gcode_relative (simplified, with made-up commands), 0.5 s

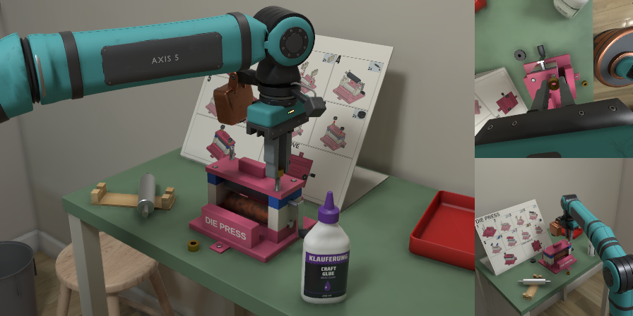R 565 -438 158, 0 0 -100, -97 26 0, 20. Camera -274 -767 578, 82 40 -41, 43 -90 -1

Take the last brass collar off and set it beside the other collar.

G91 G1 X-53.8 Y34.6 Z-36.6 A0.0 B0.0 C0.0 S12.1
